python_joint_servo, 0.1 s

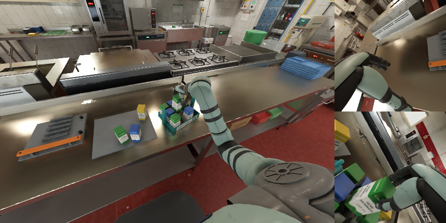R joints 31 27 4 115 56 -107 34, 540 -285 185, 28 -14 -95, 94 24 24, 40, tips 13 17 106, 20 69 107, 3 69 109. L joints 130 113 -113 111 -133 95 -148, 420 504 335, 0 0 -100, -77 -64 0, 81, tips 13 10 103, 18 -89 104, 3 -90 105. Torso joints 297. Base. Head -22 41. Camera 108 -31 569, 65 -28 -71, -37 -93 3
right.servo_j([0.542, 0.480, 0.061, 2.015, 0.980, -1.872, 0.593])
right.gripper.move(0.040)
right.move_thumb(0.013, 0.017, 0.106)
right.move_index(0.020, 0.069, 0.107)
right.move_middle(0.003, 0.069, 0.109)
left.servo_j([2.268, 1.966, -1.966, 1.929, -2.314, 1.654, -2.576])
left.gripper.move(0.081)
left.move_thumb(0.013, 0.010, 0.103)
left.move_index(0.018, -0.089, 0.104)
left.move_middle(0.003, -0.090, 0.105)
torso.move(0.297)
base.move(0.000, 0.000, 0.000)
head.move(-0.384, 0.716)

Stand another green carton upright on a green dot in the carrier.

right.servo_j([0.490, 0.470, 0.040, 2.007, 0.916, -1.783, 0.552])
right.gripper.move(0.025)
right.move_thumb(0.014, 0.029, 0.104)
right.move_index(0.020, 0.062, 0.107)
right.move_middle(0.003, 0.063, 0.108)
head.move(-0.381, 0.716)
